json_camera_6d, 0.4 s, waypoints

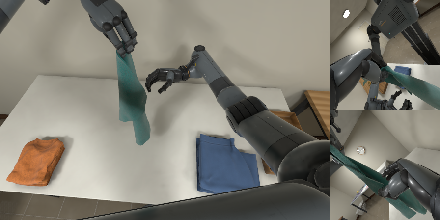R -40 -89 640, -48 76 -44, -88 -40 26, 37, tips 17 20 123, 26 74 125, 6 74 125, -15 74 121. L -114 -159 427, 28 57 77, -64 -49 59, 0, tips 16 -43 121, 24 -56 124, 6 -56 124, -13 -51 121. Base. Head -9 56. Camera 1670, 0 -56 -83
{"right": {"position": [-0.040, -0.089, 0.640], "rotation": [-0.023, -0.517, -0.856, -0.878, -0.400, 0.265], "gripper": 0.037, "thumb": [0.017, 0.020, 0.123], "index": [0.026, 0.074, 0.125], "middle": [0.006, 0.074, 0.125], "ring": [-0.015, 0.074, 0.121]}, "left": {"position": [-0.114, -0.159, 0.427], "rotation": [-0.713, 0.662, -0.232, -0.644, -0.488, 0.589], "gripper": 0.000, "thumb": [0.016, -0.043, 0.121], "index": [0.024, -0.056, 0.124], "middle": [0.006, -0.056, 0.124], "ring": [-0.013, -0.051, 0.121]}, "base": [0.000, 0.000, 0.000], "head": [-0.157, 0.979]}

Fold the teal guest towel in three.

{"right": {"position": [-0.054, -0.069, 0.628], "rotation": [-0.022, -0.518, -0.855, -0.877, -0.401, 0.266], "gripper": 0.036, "thumb": [0.016, 0.019, 0.123], "index": [0.026, 0.073, 0.125], "middle": [0.006, 0.073, 0.124], "ring": [-0.015, 0.073, 0.121]}, "left": {"position": [-0.114, -0.159, 0.427], "rotation": [-0.713, 0.661, -0.232, -0.644, -0.489, 0.588], "gripper": 0.000, "thumb": [0.021, -0.069, 0.107], "index": [0.023, -0.039, 0.116], "middle": [0.006, -0.047, 0.120], "ring": [-0.013, -0.051, 0.121]}, "base": [0.000, 0.000, 0.000], "head": [-0.156, 0.977]}
